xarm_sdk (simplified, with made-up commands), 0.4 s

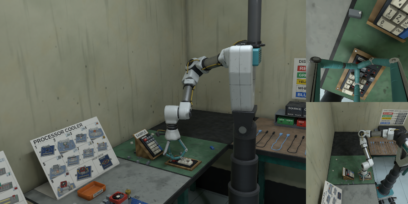R 388 -89 6, 0 0 -100, -26 -96 0, 0, tips 0 -4 167, 5 4 167, -6 4 167. Base. Camera -156 1266 724, 42 -88 -24, -91 -42 -6
arm.set_servo_cartesian([387.9, -89.5, 6.5, -179.9, -0.1, -15.3])
arm.set_gripper_position(0)
arm.move_thumb(0.0, -4.1, 166.6)
arm.move_index(5.4, 4.1, 167.4)
arm.move_middle(-5.8, 3.8, 167.3)
base.move(0.0, 0.0, 0.0)

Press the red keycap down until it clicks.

arm.set_servo_cartesian([387.1, -91.9, 4.6, -180.0, 0.1, -15.4])
arm.move_thumb(0.0, 0.9, 163.5)
arm.move_index(-1.6, -1.0, 163.3)
arm.move_middle(1.2, -1.2, 163.2)
base.move(-0.1, 0.0, 0.0)
